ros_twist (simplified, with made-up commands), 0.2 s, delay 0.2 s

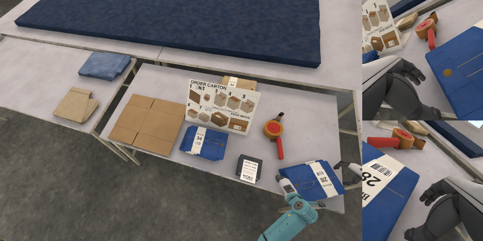R 641 -75 816, -3 21 -98, 99 17 0, 63, tips 15 8 124, 21 86 126, 4 86 125. L 567 219 816, 7 -20 -98, -95 -32 0, 64, tips 15 -7 125, 21 -86 125, 4 -86 125. Base. Camera 394 640 1850, 49 12 -87, 5 -99 -11

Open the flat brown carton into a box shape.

right_twist: {linear: {x: 0.002, y: -0.001, z: 0.011}, angular: {x: 0.00, y: 0.00, z: 0.00}}
right_gripper: {position: 0.063}
right_thumb: {thumb_x: 0.000, thumb_y: 0.000, thumb_z: 0.000}
right_index: {index_x: 0.000, index_y: 0.000, index_z: 0.000}
right_middle: {middle_x: 0.000, middle_y: 0.000, middle_z: 0.000}
left_twist: {linear: {x: 0.001, y: 0.001, z: 0.006}, angular: {x: 0.00, y: 0.00, z: 0.00}}
left_gripper: {position: 0.065}
left_thumb: {thumb_x: 0.000, thumb_y: 0.000, thumb_z: 0.000}
left_index: {index_x: 0.000, index_y: 0.000, index_z: 0.000}
left_middle: {middle_x: 0.000, middle_y: 0.000, middle_z: 0.000}
cmd_vel: {linear: {x: 0.000, y: 0.000}, angular: {z: 0.00}}
